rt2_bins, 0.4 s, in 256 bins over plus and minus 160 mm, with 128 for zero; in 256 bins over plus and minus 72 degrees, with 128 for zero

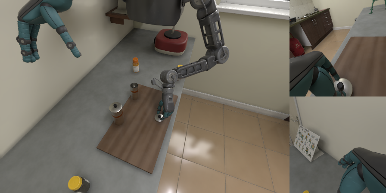R 698 -45 503, 39 24 -89, 41 -91 -7, 96, tips 15 -12 123, 21 106 124, 4 106 125, -13 107 122. L 470 208 42, 20 -24 -95, -77 -64 0, 17, tips 15 -25 124, 15 -69 126, 6 -43 74, -10 -40 66. Base. Camera 890 261 681, -62 -22 -76, -34 94 1

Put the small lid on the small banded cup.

0 128 128 128 128 128 128 0 128 128 128 128 128 128 128 128 128 128 128 128 129 128 127 128 128 128 224 128 124 128 128 132 128 128 128 128 128 128 128 128 128 128
